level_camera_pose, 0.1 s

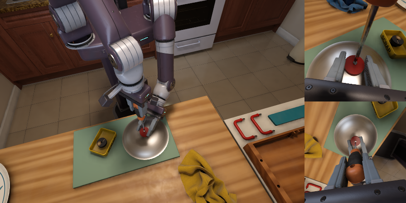R -71 452 299, 1 100 0, -80 1 59, 32. L -68 623 303, -44 51 -74, -86 0 51, 40. Base. Camera 693, -4 81 59, 100 5 0
R482613325501600500420501559032 L483656326456551426414500551040 B500500500

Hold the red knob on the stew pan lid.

R482613325501600500417501556000 L483656326456551426414501551030
